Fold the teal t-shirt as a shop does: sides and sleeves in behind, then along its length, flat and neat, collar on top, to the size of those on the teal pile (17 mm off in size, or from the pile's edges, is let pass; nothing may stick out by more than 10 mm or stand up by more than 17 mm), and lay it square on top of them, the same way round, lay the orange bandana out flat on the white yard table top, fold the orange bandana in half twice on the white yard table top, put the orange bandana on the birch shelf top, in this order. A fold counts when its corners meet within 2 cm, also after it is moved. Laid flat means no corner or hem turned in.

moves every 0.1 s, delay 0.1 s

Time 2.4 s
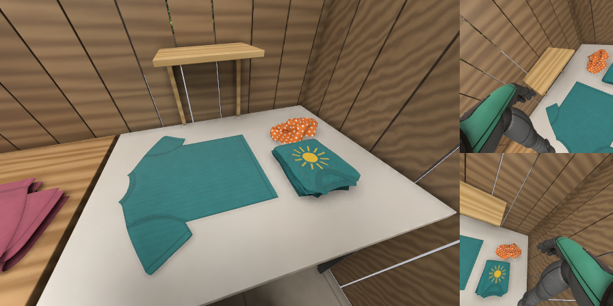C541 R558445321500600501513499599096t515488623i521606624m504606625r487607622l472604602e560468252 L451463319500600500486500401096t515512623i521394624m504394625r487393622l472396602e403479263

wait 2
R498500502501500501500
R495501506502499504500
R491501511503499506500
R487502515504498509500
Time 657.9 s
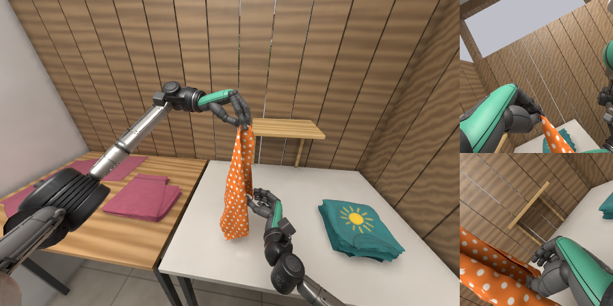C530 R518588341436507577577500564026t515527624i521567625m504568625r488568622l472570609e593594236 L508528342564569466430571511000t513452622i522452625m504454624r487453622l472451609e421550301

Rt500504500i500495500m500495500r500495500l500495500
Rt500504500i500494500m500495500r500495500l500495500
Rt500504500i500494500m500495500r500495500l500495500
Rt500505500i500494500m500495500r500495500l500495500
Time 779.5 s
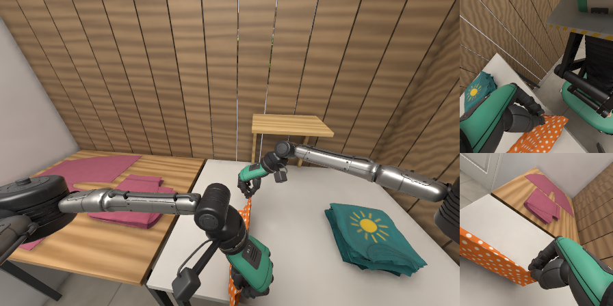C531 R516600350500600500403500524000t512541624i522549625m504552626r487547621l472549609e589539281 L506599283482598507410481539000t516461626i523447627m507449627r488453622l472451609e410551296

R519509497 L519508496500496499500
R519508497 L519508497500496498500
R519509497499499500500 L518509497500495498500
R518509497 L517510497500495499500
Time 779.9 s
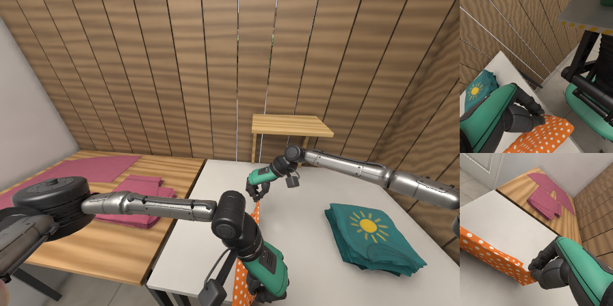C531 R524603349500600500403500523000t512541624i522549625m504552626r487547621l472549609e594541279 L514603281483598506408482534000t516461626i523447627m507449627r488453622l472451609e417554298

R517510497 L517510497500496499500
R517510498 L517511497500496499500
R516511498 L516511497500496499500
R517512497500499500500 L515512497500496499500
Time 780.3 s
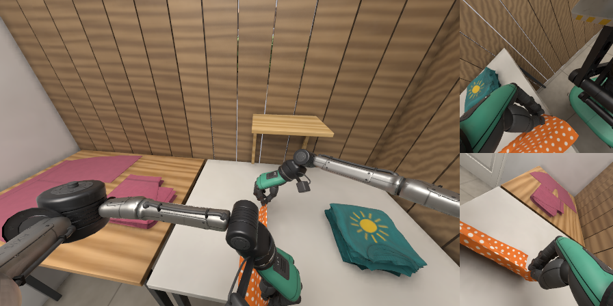C531 R531607348500600499402500522000t512541624i522549625m504552626r487547621l472549609e597543276 L521607280484599504405484528000t516461626i523447627m507449627r488453622l472451609e423557299

R516513497e506503494 L515513497500496499500
R516513498 L516513497500496499500
R515513498 L515513497500496499500
R514514497500499500500 L514513498500496499500
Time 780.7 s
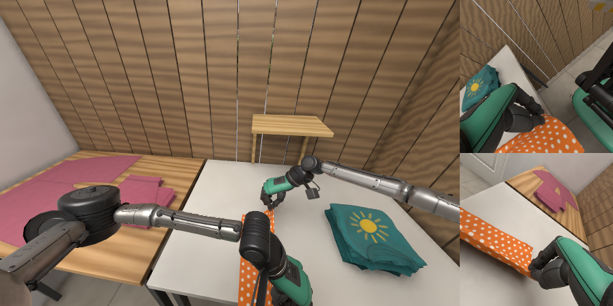C531 R537612347500600500402500521000t512541624i522549625m504552626r487547621l472549609e600545274 L528612279485599503404485523000t516461626i523447627m507449627r488453622l472451609e429561299

R514513498 L514513498500496499500
R514513498 L514513497
R514513498 L514514497500499500500
R514513498 L513514497500499501500
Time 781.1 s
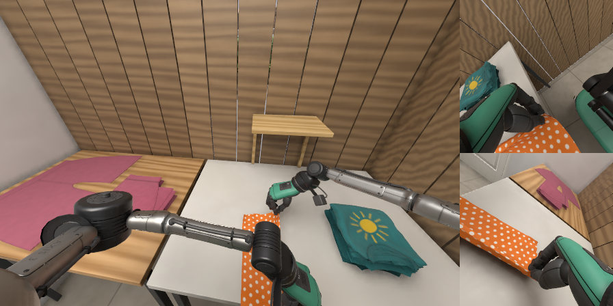C531 R543618346500600500402500520000t512541624i522549625m504552626r487547621l472549609e601548272 L533618279486599502403486518000t516461626i523447627m507449627r488453622l472451609e434564299

R513513498500499500500 L513513498
R513512498 L513512498501499501500
R512512498 L512511497
R512510498 L511510497e513502499
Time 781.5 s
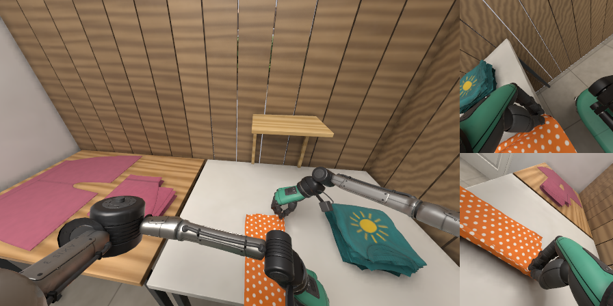C531 R549623345500600500402500519000t512541624i522549625m504552626r487547621l472549609e602551270 L539623278484599502403484517000t516461626i523447627m507449627r488453622l472451609e440567298

R511509498501499500500 L511510498500499500500
R510508498 L511508498
R509507499 L509507498500499501500
R508505499 L508505498
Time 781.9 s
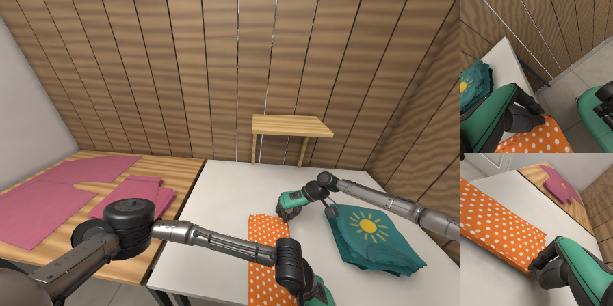C531 R553627344500600500402500519000t512541623i522549625m504552626r487547621l472549609e603553269 L543628277484599502403484516000t516461626i523447627m507449627r488453622l472451609e445569298

R507505499 L507505499
R506504499 L506504498
R505503499500499499500 L504503499
R504502500 L503502499500499500500
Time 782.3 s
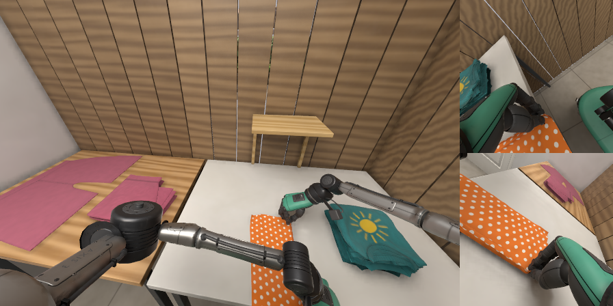C531 R556629344500600500402500519000t512541623i522549625m504552626r487547621l472549609e603554268 L546630277483598502403483515000t516461626i523447627m507449627r487453622l472451609e449570297

R502502500 L502501499
hold
L501500500
hold
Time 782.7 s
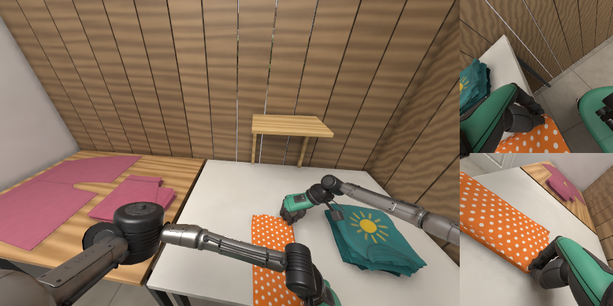C531 R557630344500600500402500518000t512541623i522549625m504552626r487547621l472549609e603554268 L547630276483598502403483514000t516461626i523447627m507449627r487453622l472451609e450570297

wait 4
L499500500
hold
hold
hold
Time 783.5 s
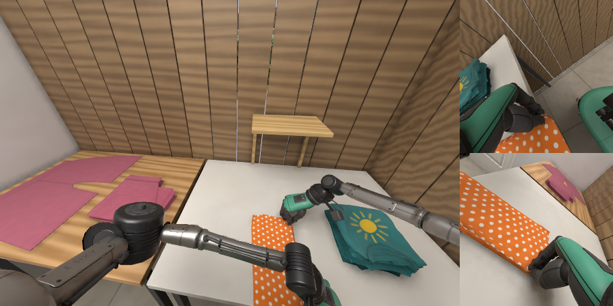C531 R557630344500600500402500518000t512541623i522549625m504552626r487547621l472549609e603554268 L547630277483598502403483514000t516461626i523447627m507449627r487453622l472451609e450570297

R501500500t507531484i497483492m501491495r500503501l499502501 Lt503462480i497521490m498511493r500497500l499498501
R502500500t504508496i499506501m500507499r499513502l497512502 L501499499500500499500t500487493i498499499m497496498r499485502l497486502
R503499500t503479502i500525502m500525501r499528502l498525502e501497501 L501499499500500497500t499518499i500480500m497476500r498467502l498473501
Rt503468501i500531500m500529500r500531500l501532499e501496501 L502499499500500496500t499527499i500476500m498474500r500469499l501472500
R502499499t502466501i499527498l503523498 L502499500499500496500t499533500i500479499m498476499r501479498l502481499
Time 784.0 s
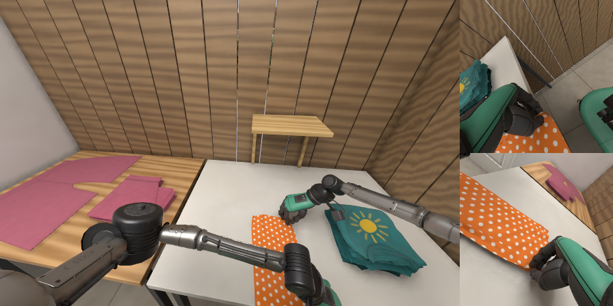C531 R558630344501600500402500518015t515535624i522563627m504567626r486566623l469567612e603554268 L548630276485599502402485514014t516465624i521436627m505436626r486430624l469431611e449570296

R502500499t500483499i499514498r501511498 L501498500499500496500t499518500i500486499m499487499l501489498
Rt500495499r501504499l501504499 L500498500499500496500t500506500i500494499l502495498
R501499500t499500500 L500498500500500496500
L500499500500500496500t500499500
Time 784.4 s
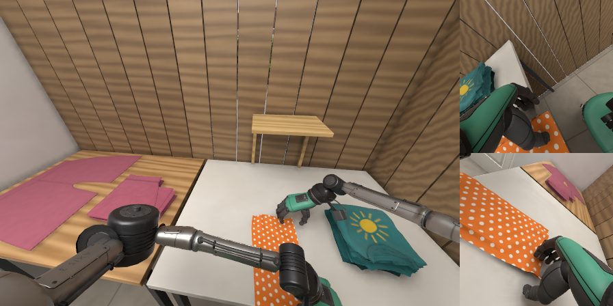C531 R559630344500600500402500518057t515510624i521583625m504583626r487583622l472585609e603553268 L548629276491600501402491515057t515489625i521418626m504418625r487417622l472416609e447571296

R500499499499500499500 L500499501499500495500l500499500
R500499499499500497500 L499499502499500494500
R499499499499500496500 L499498503499500494500
R498498500500500497500 L499498504499500494500
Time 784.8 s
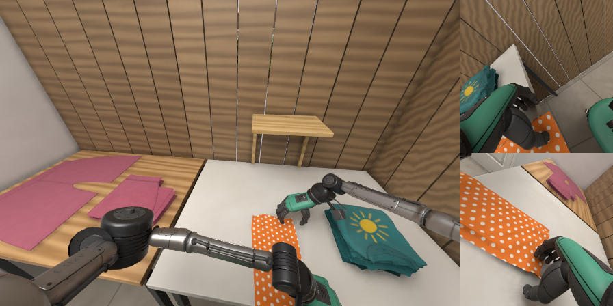C531 R559630343503600499402503518057t515511624i521583625m504583626r488583622l472585609e603553268 L549629277498600500401498515056t515489625i521418626m504417625r487417622l472415609e443572295

R498498500500500497500 L499498505499500494500
R499498499499500497500 L498499506499500494500
R498498498499500496500 L498499507499500494500
R498497498499500496500 L498498508499500494500
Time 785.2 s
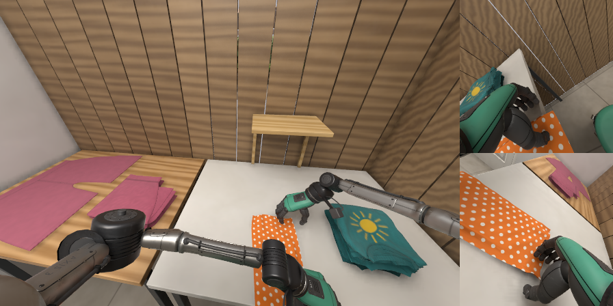C531 R559629343507600498402507518057t515511624i521583625m504583626r488583622l472585609e603551269 L548629279506600499401506515056t515489625i521418626m504417625r487417622l472415609e439573295

R497497499500500497500 L498498508499500494500
R497498499500500497500 L498498508499500495500
R497498499499500497500 L498499508499500496500
R498498499 L499499506500500497500
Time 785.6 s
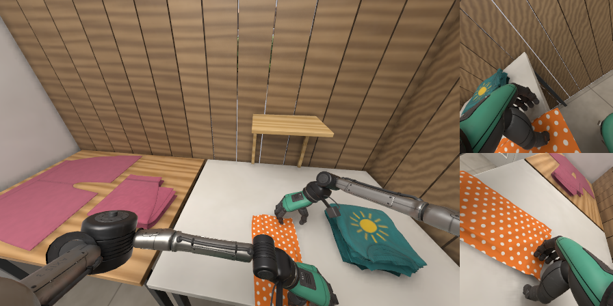C531 R558628343512599498402512518057t515511624i521583625m504583626r488583622l472585609e603550270 L548628282514599498402514515056t515489625i521418626m504417625r487417622l472415609e435573294

R499498500500500499500 L499499504500500497500
L500499502
hold
hold
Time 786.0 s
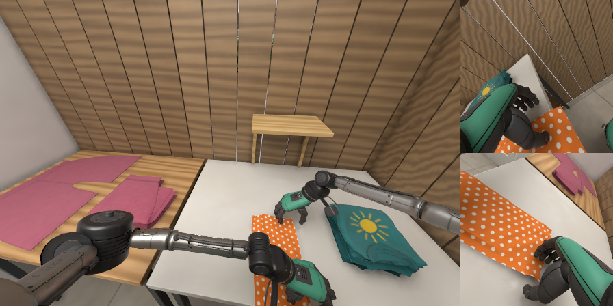C531 R557628343514599498403514518057t515511624i521583625m504583626r488583622l472585609e603549270 L548628284517598497403517515056t515489625i521418626m504417625r487417622l472415609e433573294

hold
R500501499 L499501500
R500502499 L499502499
R499503500 L500503499
R499503500 L500504500
R500503500 L500504500
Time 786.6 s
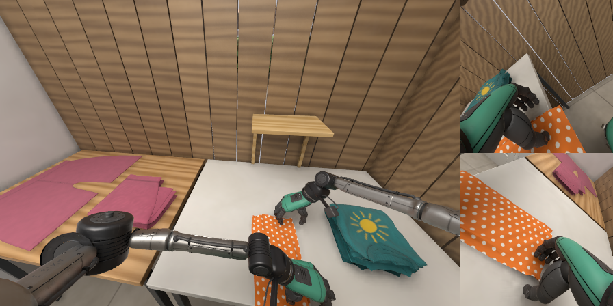C531 R557629342514599498403514518057t515511624i521583625m504583626r488583622l472585609e603549270 L548628284517598497403517515056t515489625i521418626m504417625r487417622l472415609e433574293

R501503500 L500504500
R501503500 L501503500
R502502499 L501502500
R504501499 L501501499
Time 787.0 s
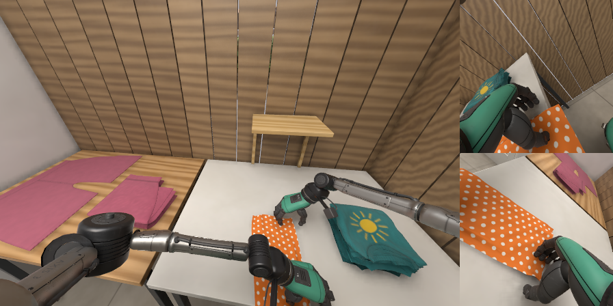C531 R557630343513599498403514518057t515511624i521583625m504583626r488583622l472585609e602550270 L548630284517598497403517515056t515489625i521418626m504417625r487417622l472415609e433574293

R505501499
R505501499
R505501499m500499500 L501501500
R506501499 L502501500
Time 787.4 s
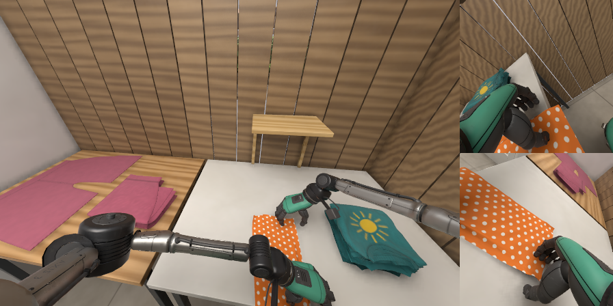C531 R559630342513599498403513518057t515511624i521583625m504583625r488583622l472585609e603550270 L548630284517599497403517515056t514489624i521418626m504417625r487417622l472415609e433574293

R506500499
R507500499 L501500500t501499500
R506500499 L501500500
R505500499m499500500
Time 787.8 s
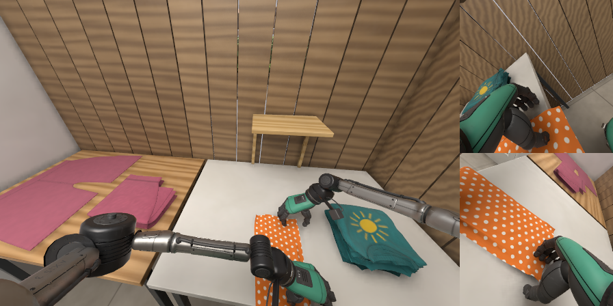C531 R561630342513599498403513518057t515511624i521583625m504582625r488583622l472585609e604550269 L549630284517599497403517515057t515489624i521418626m504417625r487417622l472415609e434574293

R504500499 L501501500
hold
hold
hold
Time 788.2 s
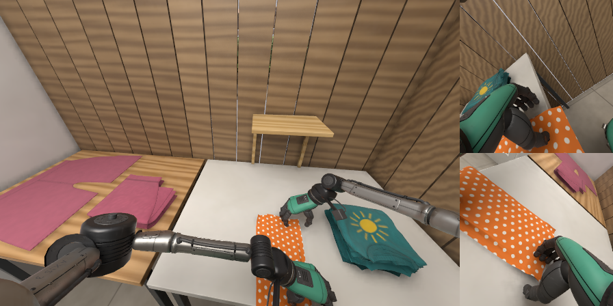C531 R563630342513599498403514518057t515511624i521583625m503582625r488583622l472585609e605550268 L549630284517599497403517515056t515489624i521418626m504417625r487417622l472415609e434575293

R500499500t500506500i500495500m501495500r500495500l500496500 L500498500
R500496500500500501500 L500495500500500501500
R501493500500500502500i500495500m500495500r500495500l500496500 L499490501500500502500
R500491500501500503500t500503500i500498500m500499500r500495500l500494500 L499487501500500502500
R500490500501500504500t501511499i500495500m500498500r500495500l500494500 L497487503500500503500
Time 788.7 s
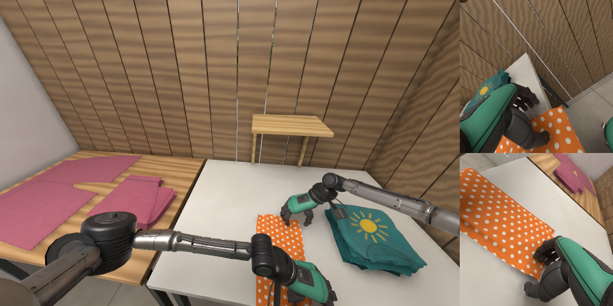C531 R563629342512599498402512518047t515516624i521578625m504577625r488578622l472581609e605550267 L549628284515599497402516515056t515489624i521418626m504417625r487417622l472415609e434574294

R501491500501500504500t500501500i500499500m500499500r500498500l500498500e504496497 L494488505501500503500
R501494500500500504500t500507500i500496500m500497500r500502500l500502500 L488490509501500503500e493487506
R501496500501500504500t500495501i500501500m500501500 L481492515500500504500
R500499499501500505500m500501500 L474493522500500504500
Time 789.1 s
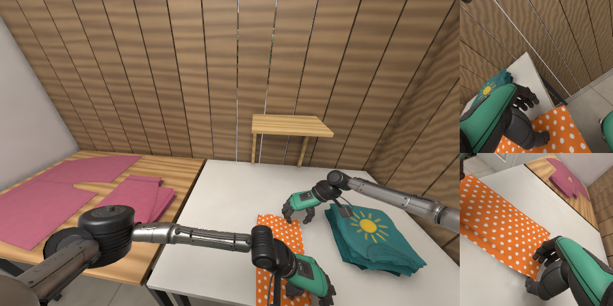C531 R563626342507600499402507518039t515521624i521575625m504576625r488575622l472577609e606549266 L546624286512599498402512515056t515488624i521418626m504417625r487417622l472415609e433570296

R500500498501500505500t500495500 L468494526500500503500
R501500498500500504500 L465495530501500503500
R501499498501500504500i500501500 L465496533501500504500
R500501497501500504500 L469497533500500504500
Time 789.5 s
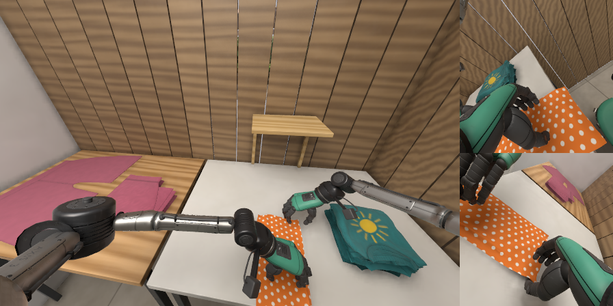C531 R563625341500600500402500518044t515517624i521576625m504576625r488577622l472578609e607550265 L534621296507600499401507515056t515488624i521418626m504417625r487417622l472415609e424564296

R500501497501500505500 L473498532500500504500
R500500497501500504500 L480499529500500504500
R501501496500500504500 L485500527501500504500
R500502495500500504500 L489502526501500504500
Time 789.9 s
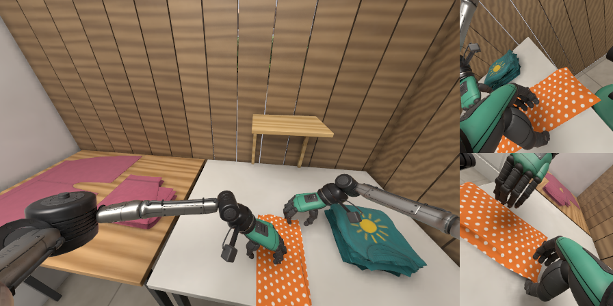C531 R563626340495600501402494518044t515517624i521576625m504577625r488577622l472578609e609552263 L523620309502600499401502515056t515488624i521418626m504417625r487417622l472415609e417561296

R500502496501500504500 L490502527501500503500
R499501496501500503500 L491504527500500503500e505495504
R500501496500500503500 L492505527501500503500
R500501496500500503500 L494507526501500504500
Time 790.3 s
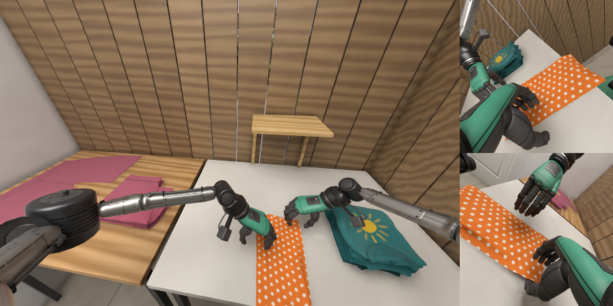C531 R563627339489599502402489518044t515517624i521576625m504577625r488577622l472578609e610553261 L518622319498600500401498515056t515488624i521418626m504417625r487417622l472415609e418559297

R500502496500500503500 L496507526501500504500
R500502497501500502500 L497507524
R500502497501500502500 L498507522501500502500
R499501497500500502500 L500507518501500502500
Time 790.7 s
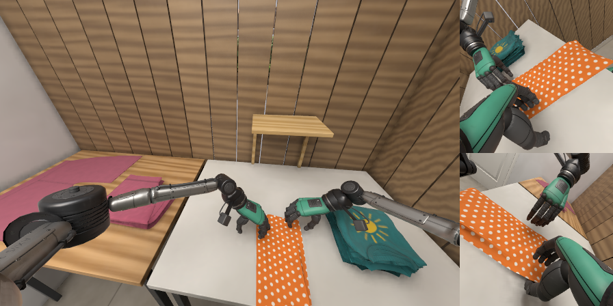C531 R562627337486599503403486518044t515517624i521576625m504577625r488577622l472578609e610555260 L516624330493600501401493515056t515488624i521418626m504417625r487417622l472415609e423559298

R499501497500500502500 L501506515500500503500
L501505511
R500501498 L501503508
L501501504501500500500
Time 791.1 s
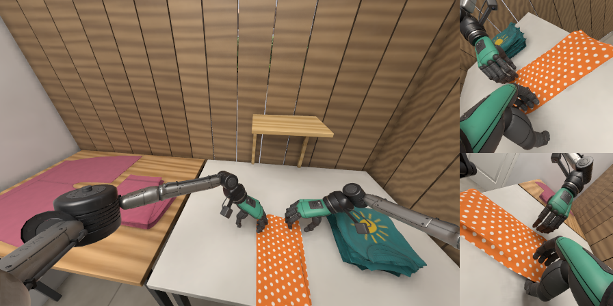C531 R562628336483599503403483518044t515517624i521576625m504577625r488577622l472578609e611555259 L516627336490599501402490515056t515488624i521418626m504417625r487417622l472415609e428560299

hold
L499500500
hold
hold
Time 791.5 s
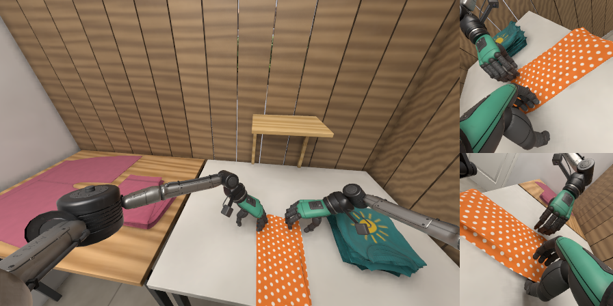C531 R562628336483599503403483518044t515517624i521576625m504577625r488577622l472578609e611555258 L516628338490599501402490515056t515488624i521418626m504417625r487417622l472415609e428560300

R500500500 L500501500
R500501500 L500502500
R500502500500500501500 L500504499
R500503501 L500505499
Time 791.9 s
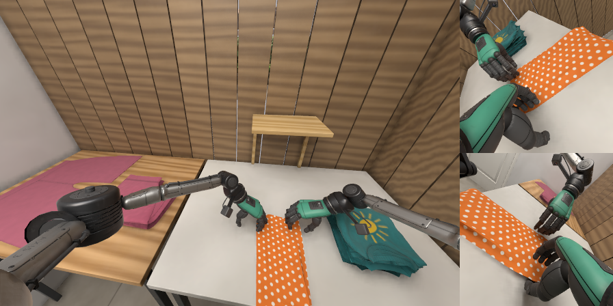C531 R562628336483599503403483518044t515517624i521576625m504577625r488577622l472578609e611555258 L516628338490599501402490515056t515488624i521418626m504417625r487417622l472415609e428560300

R500503501 L500506499
R499503501 L500506500
R499503501 L500505500
R499503501 L500503499
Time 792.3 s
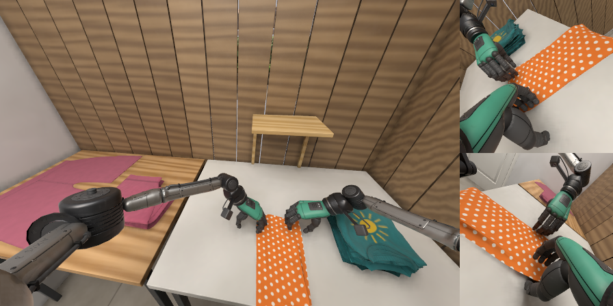C531 R562630336483598503403482518044t515517624i521576625m504577625r488577622l472578609e610556259 L516631337490599501402490515056t515488624i521418626m504417625r487417622l472415609e429561299

R499503501 L499502499
R499503501
R498503502
R497504502
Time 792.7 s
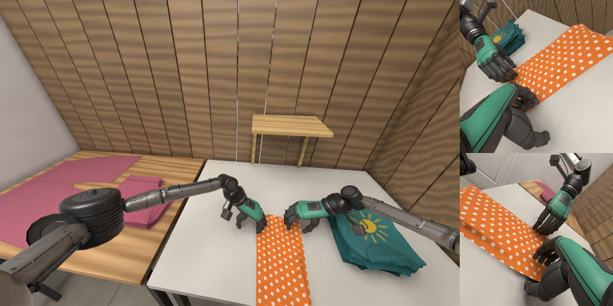C531 R562631337483598503403482518044t516517624i521576625m504577625r488577622l472578609e609557260 L516631337490600502402490515056t515488624i521418625m504418625r487417622l472415609e429562299

R496504502 Li500499500
R496504501500500500500t498502500
R495504501
R495504500
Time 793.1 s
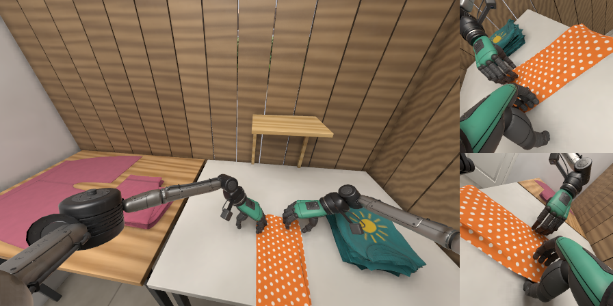C531 R561631338484599503403483518046t516515624i521576625m504577625r488577622l472578609e609557261 L516631338490600502402490515056t515488624i521418625m504418625r487417622l472415609e429562299

R494504500t498504500
R494504500
R494504501 Li501499500m499500500
R495504501t499505500
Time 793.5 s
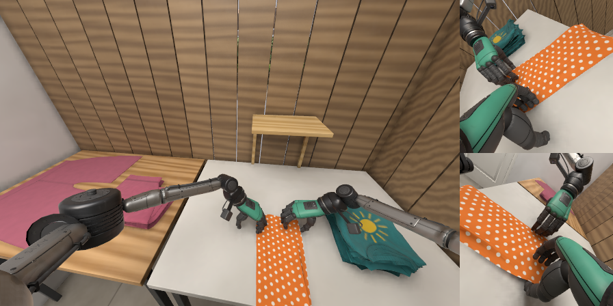C531 R559631338484599503403484518046t515515624i521576625m504577625r488577622l472578609e608557261 L516631338490600502402490515056t515488624i521418625m504418625r487417622l472415609e429562299

R495504500
R496504500
R496504500
Lm500499500
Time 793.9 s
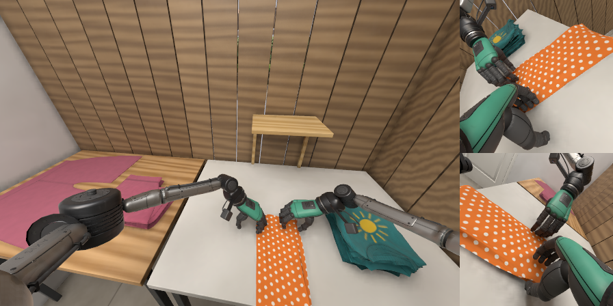C531 R558631339484599503403483518044t514517624i521576625m504577625r488577622l472578609e608557261 L516631337490600502402490515056t515488624i521418625m504418625r487417622l472415609e429562299

hold
Rt500503501
Li500499500
hold
Rt501502500
R499504499t501501500
R500503499 Lm501500501
R501502499t501501499
